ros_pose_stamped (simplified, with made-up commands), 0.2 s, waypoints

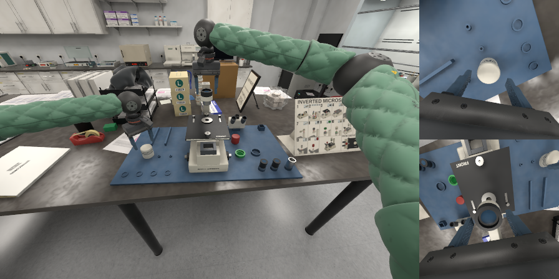R 796 -2 1212, 3 0 -100, -2 100 0, 72. L 699 310 990, 0 0 -100, -73 69 0, 76. Base. Head -1 36. Camera 151 1 1420, 80 -2 -60, -3 -100 0
right_pose: {position: {x: 0.7957, y: -0.0019, z: 1.2119}, orientation: {x: -0.011, y: 1.000, z: -0.001, w: 0.014}}
right_gripper: {position: 0.0719}
left_pose: {position: {x: 0.6990, y: 0.3096, z: 0.9903}, orientation: {x: 0.396, y: -0.918, z: 0.000, w: 0.000}}
left_gripper: {position: 0.0760}
base: {forward: 0.0000, left: 0.0000, turn_left: 0.000}
head: {pan: -0.025, tilt: 0.635}

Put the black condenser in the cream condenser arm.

right_pose: {position: {x: 0.7959, y: -0.0018, z: 1.2117}, orientation: {x: -0.010, y: 1.000, z: -0.001, w: 0.014}}
right_gripper: {position: 0.0736}
left_pose: {position: {x: 0.6991, y: 0.3094, z: 0.9903}, orientation: {x: 0.396, y: -0.918, z: 0.000, w: 0.000}}
